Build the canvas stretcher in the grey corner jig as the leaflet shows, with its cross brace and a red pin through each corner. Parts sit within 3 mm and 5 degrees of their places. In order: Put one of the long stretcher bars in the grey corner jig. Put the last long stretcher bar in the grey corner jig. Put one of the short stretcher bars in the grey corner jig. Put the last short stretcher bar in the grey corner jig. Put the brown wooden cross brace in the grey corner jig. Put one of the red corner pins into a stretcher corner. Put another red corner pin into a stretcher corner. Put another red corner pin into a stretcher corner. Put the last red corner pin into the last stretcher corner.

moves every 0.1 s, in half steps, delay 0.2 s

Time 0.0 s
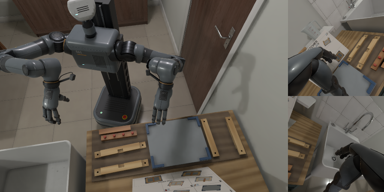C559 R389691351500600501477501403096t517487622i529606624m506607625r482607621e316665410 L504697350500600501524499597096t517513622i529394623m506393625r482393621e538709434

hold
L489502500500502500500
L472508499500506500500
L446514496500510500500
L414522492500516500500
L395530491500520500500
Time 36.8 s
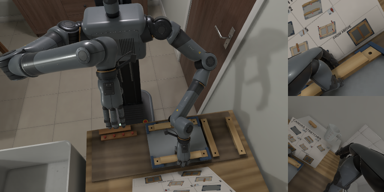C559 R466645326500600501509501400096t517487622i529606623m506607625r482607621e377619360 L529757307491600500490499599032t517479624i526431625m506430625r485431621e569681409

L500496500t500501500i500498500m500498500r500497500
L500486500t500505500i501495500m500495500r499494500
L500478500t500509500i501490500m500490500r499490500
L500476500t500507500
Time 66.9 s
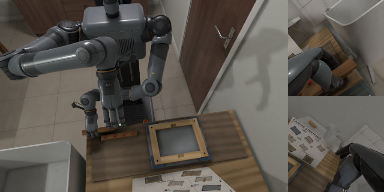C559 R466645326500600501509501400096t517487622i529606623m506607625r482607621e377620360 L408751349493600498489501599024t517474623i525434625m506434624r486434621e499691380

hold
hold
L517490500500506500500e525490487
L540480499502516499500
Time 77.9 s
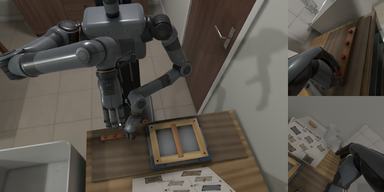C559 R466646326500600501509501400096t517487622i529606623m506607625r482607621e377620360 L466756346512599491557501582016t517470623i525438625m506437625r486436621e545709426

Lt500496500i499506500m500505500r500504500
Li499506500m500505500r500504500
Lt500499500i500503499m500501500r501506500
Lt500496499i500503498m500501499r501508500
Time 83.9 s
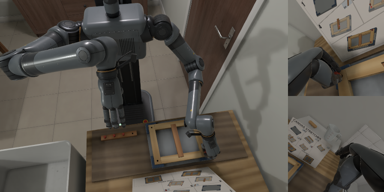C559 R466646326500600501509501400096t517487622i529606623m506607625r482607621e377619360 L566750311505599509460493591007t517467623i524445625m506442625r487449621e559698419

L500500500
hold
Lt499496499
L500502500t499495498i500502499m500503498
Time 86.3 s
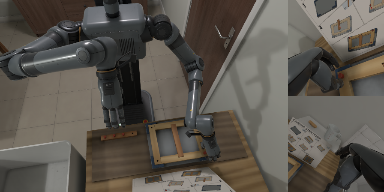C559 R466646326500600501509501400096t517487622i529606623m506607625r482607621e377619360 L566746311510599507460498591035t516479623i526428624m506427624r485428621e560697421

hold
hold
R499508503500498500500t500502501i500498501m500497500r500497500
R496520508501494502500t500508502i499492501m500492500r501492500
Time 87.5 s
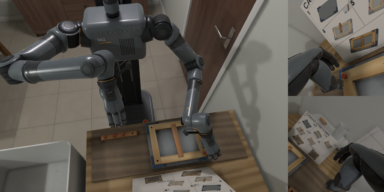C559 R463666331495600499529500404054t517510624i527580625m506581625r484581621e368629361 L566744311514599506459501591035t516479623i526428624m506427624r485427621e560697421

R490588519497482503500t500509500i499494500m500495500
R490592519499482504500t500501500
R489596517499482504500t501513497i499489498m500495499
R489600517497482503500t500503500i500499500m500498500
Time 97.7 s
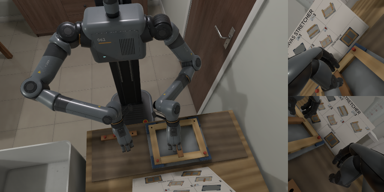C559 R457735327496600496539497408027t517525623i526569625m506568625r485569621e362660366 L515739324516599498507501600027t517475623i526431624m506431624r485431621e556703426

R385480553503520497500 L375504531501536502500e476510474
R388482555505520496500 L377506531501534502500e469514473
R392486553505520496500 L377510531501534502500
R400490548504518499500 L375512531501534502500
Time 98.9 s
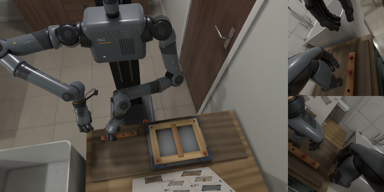C559 R413729348500600500513500401027t517525623i526569625m506568625r485569621e334639397 L441746342511599489571501571027t517475623i526431624m506431624r485431621e531710408

L501532502
L502532499
L500524500
L500516500
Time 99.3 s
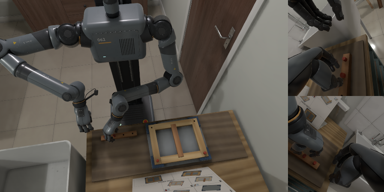C559 R413729348500600500513500401027t517525623i526569625m506568625r485569621e334639397 L439752343510599488572501570027t517475623i526431624m506431624r485431621e530711410

L500510500
hold
hold
hold
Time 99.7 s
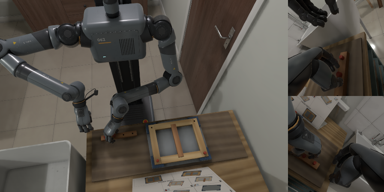C559 R413729348500600500513500401027t517525623i526569625m506568625r485569621e334639397 L439756343510599488572501570027t517475623i526431624m506431624r485431621e530711410

Lt500496500i500504500m500504500r500504500
hold
Lt500496500i500504500m500505500r500504500
Lt500497500i500504500m500505500r500504500
Lt500497500i500504500m500505500r500504500
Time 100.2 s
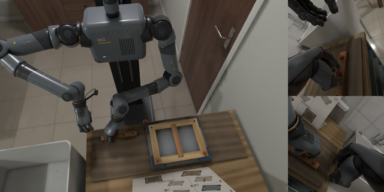C559 R413729348500600500513500401027t517525623i526569625m506568625r485569621e334639397 L439756343510599488572501570020t517472623i525435624m506435624r486434621e530711410

Lt500497500i500504500m500505500r500504500
Lt500497500i500504500m500505500r500504500
Lt500497500i500504500m500505500r500504500
Lt500496500i500504500m500505500r500504500
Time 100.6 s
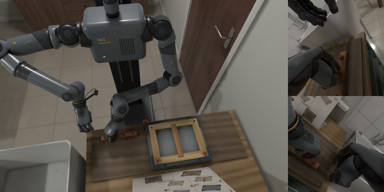C559 R413729348500600500513500401027t517525623i526569625m506568625r485569621e334639397 L439756343510599488572501570011t517468623i525439624m506441624r486439621e530711410

Lt500501500m500501500r500504500
L500502500t500497499i500501499r501506500
Lt500496499m500500499
Lt500494499i500502500m500502500r500504500
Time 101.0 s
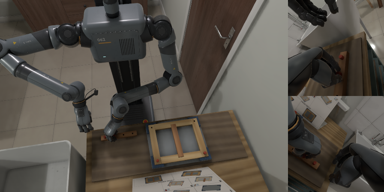C559 R413729348500600500513500401027t517525623i526569625m506568625r485569621e334639397 L439755343510599488572501570008t517468624i524442625m506444625r487444621e530711410

L500498500i500502500m500502499
L500492500e506496494
L500484500t501496499i500503499
L500470500
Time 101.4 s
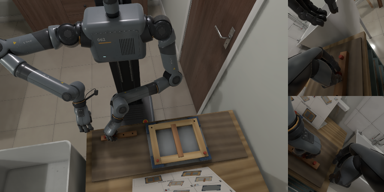C559 R413729348500600500513500401027t517525623i526569625m506568625r485569621e334639397 L439755343510599488572501570007t517466624i524442625m506444625r487449621e530711410

L500456500
L509456501500498500500
L527466503500492500500
L556476508500482500500
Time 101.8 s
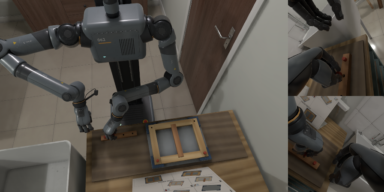C559 R413729348500600500513500401027t517525623i526569625m506568625r485569621e334639397 L439748343509599488572502570007t517466624i524442625m506444625r487449621e531710409

L587480512500472500500
L607482515500466500500
L616484516500462500500
L619486517501460497500e554488564
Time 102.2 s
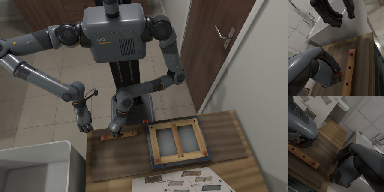C559 R413729348500600500513500401027t517525623i526569625m506568625r485569621e334639397 L454743345511599490560502580007t517466624i524442625m506444625r487449621e540710418

L619486517501460497500e552482562
L618488516499460498500e547480566
L620492515500460500500
L620492517502460499500
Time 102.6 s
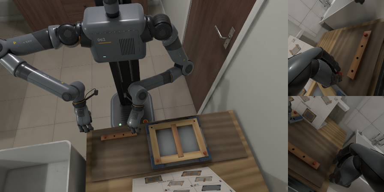C559 R413729348500600500513500401027t517525623i526569625m506568625r485569621e334639397 L479740348513599494534501594007t517466624i524442625m506444625r487449621e551707433

L620494517501460497500
L620496515501460497500
L620498515499460498500e527470558
L620500517499460498500
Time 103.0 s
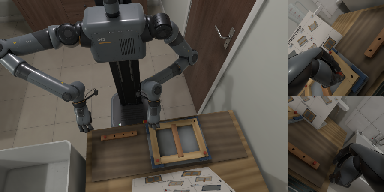C559 R413729348500600500513500401027t517525623i526569625m506568625r485569621e334639397 L505738352514599499506501600007t517466624i524442625m506444625r487449621e558701447

L620502517500460500500
L620504515500462500500
L620506515501462497500
L618508516501462497500e504482530
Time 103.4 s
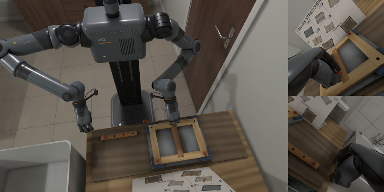C559 R413729348500600500513500401027t517525623i526569625m506568625r485569621e334639397 L530738355513599503477501597007t517466624i524442625m506444625r487449621e562695459

L612510516500462500500e502486525
L591512512499468498500
L562516508501480497500
L536520504501490497500
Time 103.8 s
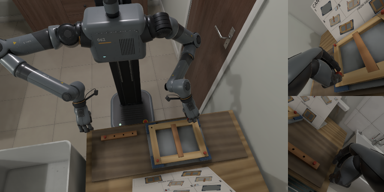C559 R413729348500600500513500401027t517525623i526569625m506568625r485569621e334639397 L554740359512599507451500587007t517466624i524442625m506444625r487449621e562692464

L513526502500496500500
L501524502
hold
hold
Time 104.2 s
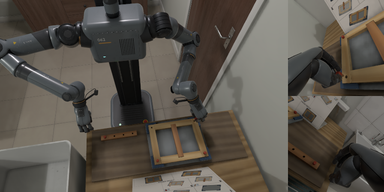C559 R413729348500600500513500401027t517525623i526569625m506568625r485569621e334639397 L561745360512599508445500584007t517466624i524442625m506444625r487449621e561693465

L500500500
hold
L501504497503500501500
L501508497506500504500
L501510497506500504500
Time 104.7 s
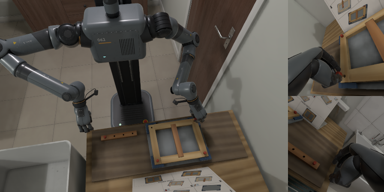C559 R413729348500600500513500401027t517525623i526569625m506568625r485569621e334639397 L561746360512599508445500584007t517466624i524442625m506444625r487449621e561694465

L501514497
L500514500
hold
hold
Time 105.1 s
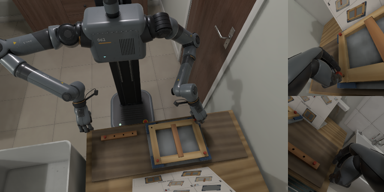C559 R413729348500600500513500401027t517525623i526569625m506568625r485569621e334639397 L561749359510599511445496584007t517466624i524442625m506444625r487449621e561694463

hold
L500506500501500502500t500492498i500505499
L500510500t500491497i500506498m500503499
L500512500t500490497
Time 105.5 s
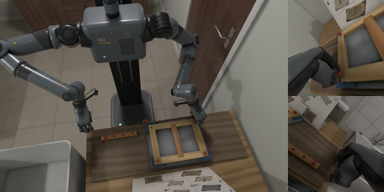C559 R413729348500600500513500401027t517525623i526569625m506568625r485569621e334639397 L561750359509599511445496584007t517466624i524442625m506444625r487449621e561694463

L500510500t501491497m500504499r500501500
L500506500i500506498
L500502500
hold
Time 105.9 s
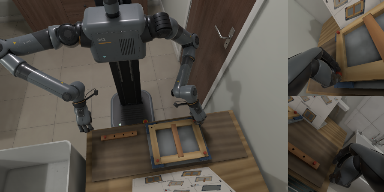C559 R413729348500600500513500401027t517525623i526569625m506568625r485569621e334639397 L561752359509599512445495584005t516465623i524443625m506444625r487450621e560695463

hold
R505506496501492502500 Lt501495499i500503499m500502499
R514512493499480504500 L500500500t500499500i500499500m500500501
R525520487498464507500 Lt500501500m500499500r500499500
R533528484496452508500 L500500500t500501500i500498500m500498500r500498500
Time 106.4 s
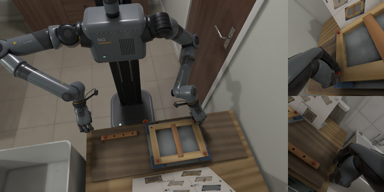C559 R414730348499600500517500401027t517525623i526569625m506568625r485569621e335640396 L561752359509599511445495584006t516466623i524443625m506444625r487450621e560695463

R538536482495444510500 L500500500t500502500i500498500m500497500r500497500
R540540482495442510500 L500498500t500502500i500497500m500497500r500496500
R538542480493444509500 L500488500t500508500i501492500m500489500r499489500
R534542482492450507500 L501476502i501492500m500490499r499485500
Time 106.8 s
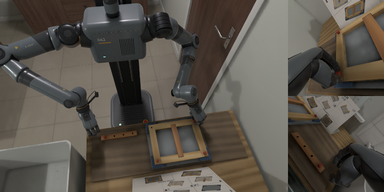C559 R421737344493600496552500414027t517525623i526569625m506568625r485569621e338645389 L561752359509599512445495584011t516468624i525440625m506442625r487448621e560695463

R526542489495462504500 L506470511t500504500
R515538495496476501500 L512468523r499493500e512476521
R506534498498490501500 L524454543e513460542
R502532499 L531442559
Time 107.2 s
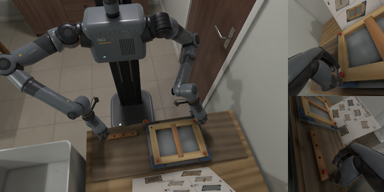C559 R428746340491599489576499436027t517525623i526569625m506568625r485569621e342650383 L562747361509599511445495584027t516475624i525432625m506432624r486433621e562692466

R501530502500500500500 L533438565
R498530501 L532442561
R500524500 L525456546
R500516500 L516474526
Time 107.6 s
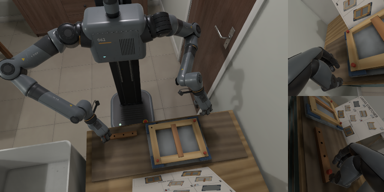C559 R428752340491599488578499438027t517525623i526569625m506568625r485569621e344655382 L568735373509599511445496584027t516475624i525432625m506431624r485431621e561681480

R500510500 L508488512
R500506500
hold
hold
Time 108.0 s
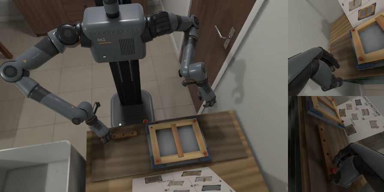C559 R428756340491599488578499437027t517525623i526569625m506568625r485569621e344656382 L571730378509599511445495584027t516475624i525432625m506431624r485431621e560679484

R500500500t500503500i500497500m500497500r500497500
Rt500506500i500495500m500495500r500495500
Rm500494500r500495500
Rt500504500i500495500m500494500r500495500
Rt500503500i500495500m500494500r500495500
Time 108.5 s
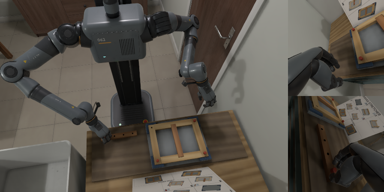C559 R428756340491599488578499437020t517529623i525565625m506565625r486566621e344656382 L571730378509599512445495584027t516475624i525432625m506431624r485431621e560679484

Rt500503500i500495500m500494500r500495500
Rt500504500i500495500m500494500r500494500
Rt500504500i500495500m500494500r500494500
Rt500499500i499494500m500499499r501494500
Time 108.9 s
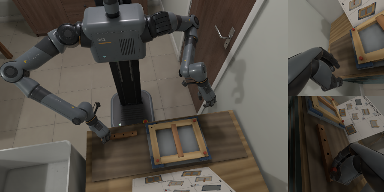C559 R428756340491599488578499437009t517533623i525559625m506557625r486559621e344656382 L571730378509599512445495584027t516475624i525432625m506431624r485431621e560679484

Rt500504499i500498499m500498499r500494500
hold
Rt501506498
R500498500
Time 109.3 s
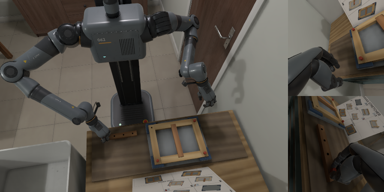C559 R428756340491599488578499437008t516532624i524557625m506556625r487552621e344656382 L571730378509599512445495584027t516475624i525432625m506431624r485431621e560679484

R500488500t501504499m500498499
R500476500
R501462502
R503454501
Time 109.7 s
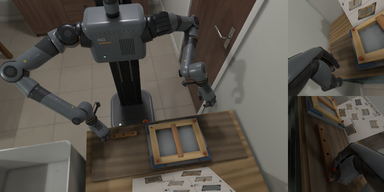C559 R428754340491599488578499437007t517533623i524558625m506556625r487550621e344655382 L571730378509599512445495584027t516475624i525432625m506431624r485431621e560679484

R518458502500498500500
R538466506500494500500
R570470511500490500500
R596472515500486500500
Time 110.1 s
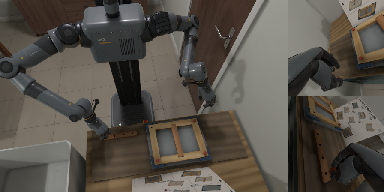C559 R431746341492599488579499438007t517533623i524558625m506556625r487550621e344651381 L571730378509599512445495584027t516475624i525432625m506431624r485431621e560679484

R613476519500484500500e561520438
R619480519500484500500e575526435
R619486519500484500500
R617490520500482500500
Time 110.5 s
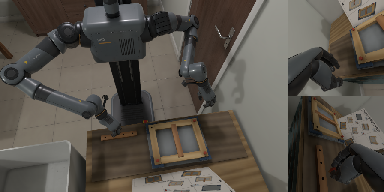C559 R451740344493599487585499447007t517533623i524558625m506556625r487550621e356655369 L571730378509599512445495584027t516475624i525432625m506431624r485431621e560679484

R615492521500482500500
R615498521500484500500
R613504519499484498500
R602510517499486498500
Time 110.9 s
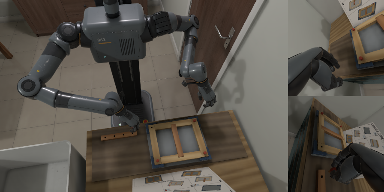C559 R477738349494599487591500458007t517533623i524558625m506556625r487550621e377661359 L571730378509599512445495583027t516475624i525432625m506431624r485431621e560679484

R572516513499490498500
R543522508499494498500 L498500501
R518528502499496498500
R504528501
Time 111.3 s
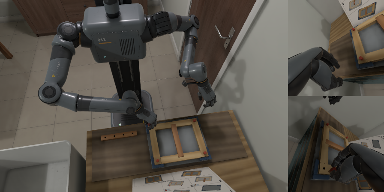C559 R496741352495599486594500467007t517533623i524558625m506556625r487550621e392666356 L572730378509599512445495583027t516475624i525432625m506431624r485431621e560679484

R500518500
hold
hold
hold
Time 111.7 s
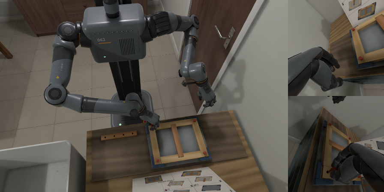C559 R498746352496599486595499468007t517533623i524558625m506556625r487550621e393668357 L571730378509599512445495584027t516475624i525432625m506431624r485431621e560679484

R499504498504500501500
R499510496508500499500
R501514496t499504499
R499516498
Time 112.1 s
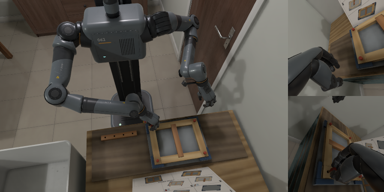C559 R497747352496599489595500468007t517533623i524558625m506556625r487550621e393668357 L571730378509599512445495584027t516475624i525432625m506431624r485431621e560679484

R501510502502500499500
hold
R500500500500500500500
hold
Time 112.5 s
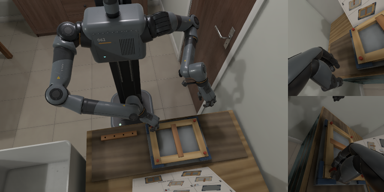C559 R498749352497599490595500468007t516533623i524558625m506556625r487550621e394669357 L571730378509599512445495584027t516475624i525432625m506431624r485431621e560679484

Rt501505499i500497499m500497498
R498506501t501508498i500495498
R498512501
R498512501t501509498i500495499m500496499
R500510500t501508498i500496499
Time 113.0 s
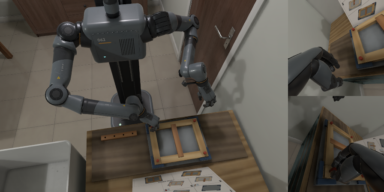C559 R497750352497599490595500468006t516534623i524557624m506556625r487550621e394669357 L571730378509599512445495584027t516475624i525432625m506431624r485431621e560679484

R500506500t501506499
hold
Rt501506498m500497498
hold
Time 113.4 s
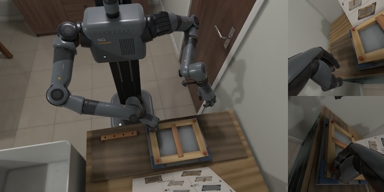C559 R497751352497599490595500468006t516534624i524557625m506555625r487550621e394670357 L571730378509599512445495584027t516475624i525432625m506431624r485431621e560679484

Rt501505498i500497499m500498499
Rt500502500i500499500m500499500
R500498500t500499500i500501500m500500501r500501500
Rt500499500i500501500m500501500r500502500
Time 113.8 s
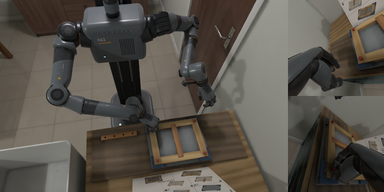C559 R497751352497599490595500468006t517533623i524557625m506555625r487550621e394670357 L571730378509599512445495584027t516475624i525432625m506431624r485431621e560679484

Rt500498500i500502500m500502500r500503500
Rt500498500i500503500m500503500r500503500
R500498500t500495500i501506500m500507500r499507500
R500488500t500491500i501510500m500513499r498517500
